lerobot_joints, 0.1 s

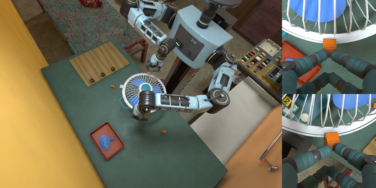R joints 107 21 -97 124 98 -92 151, 324 -45 240, 12 -17 -98, 64 -74 21, 2, tips 18 -3 126, 19 14 132, -19 4 130, -19 -5 130. L joints 96 29 -93 69 95 -89 -10, 584 167 238, 3 -3 -100, -65 76 -4, 2, tips 18 10 129, 19 -9 129, -19 -5 128, -19 5 128. Torso joints 716. Base. Camera 776 299 971, -34 -28 -89, -79 60 11
{"right_j1.pos": 107.0, "right_j2.pos": 21.0, "right_j3.pos": -96.8, "right_j4.pos": 124.4, "right_j5.pos": 97.7, "right_j6.pos": -91.7, "right_j7.pos": 151.2, "right_grip.pos": 1, "right_thumb_x.pos": 18.3, "right_thumb_y.pos": -3.3, "right_thumb_z.pos": 125.9, "right_index_x.pos": 18.6, "right_index_y.pos": 14.4, "right_index_z.pos": 131.8, "right_middle_x.pos": -18.6, "right_middle_y.pos": 4.3, "right_middle_z.pos": 129.6, "right_ring_x.pos": -18.6, "right_ring_y.pos": -4.8, "right_ring_z.pos": 129.9, "left_j1.pos": 96.0, "left_j2.pos": 29.2, "left_j3.pos": -93.2, "left_j4.pos": 68.8, "left_j5.pos": 95.0, "left_j6.pos": -89.1, "left_j7.pos": -9.8, "left_grip.pos": 2, "left_thumb_x.pos": 18.4, "left_thumb_y.pos": 9.6, "left_thumb_z.pos": 128.6, "left_index_x.pos": 18.6, "left_index_y.pos": -9.0, "left_index_z.pos": 129.3, "left_middle_x.pos": -18.6, "left_middle_y.pos": -4.6, "left_middle_z.pos": 127.7, "left_ring_x.pos": -18.6, "left_ring_y.pos": 4.6, "left_ring_z.pos": 128.0, "t1.pos": 716.1, "forward.pos": 0.0, "left.pos": 0.0, "turn_left.pos": 0.0}

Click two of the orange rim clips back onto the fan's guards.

{"right_j1.pos": 107.2, "right_j2.pos": 21.2, "right_j3.pos": -96.5, "right_j4.pos": 124.3, "right_j5.pos": 98.0, "right_j6.pos": -92.0, "right_j7.pos": 151.1, "right_grip.pos": 0, "right_thumb_x.pos": 18.4, "right_thumb_y.pos": 17.4, "right_thumb_z.pos": 112.2, "right_index_x.pos": 18.6, "right_index_y.pos": -30.7, "right_index_z.pos": 94.9, "right_middle_x.pos": -18.6, "right_middle_y.pos": -34.7, "right_middle_z.pos": 94.1, "right_ring_x.pos": -18.6, "right_ring_y.pos": 34.6, "right_ring_z.pos": 94.4, "left_j1.pos": 96.1, "left_j2.pos": 29.1, "left_j3.pos": -93.1, "left_j4.pos": 68.6, "left_j5.pos": 95.0, "left_j6.pos": -89.3, "left_j7.pos": -9.9, "left_grip.pos": 0, "left_thumb_x.pos": 18.4, "left_thumb_y.pos": -16.6, "left_thumb_z.pos": 111.6, "left_index_x.pos": 18.6, "left_index_y.pos": 29.9, "left_index_z.pos": 97.1, "left_middle_x.pos": -18.6, "left_middle_y.pos": 29.3, "left_middle_z.pos": 98.3, "left_ring_x.pos": -18.6, "left_ring_y.pos": -29.8, "left_ring_z.pos": 98.5, "t1.pos": 716.4, "forward.pos": 0.0, "left.pos": 0.2, "turn_left.pos": 0.0}
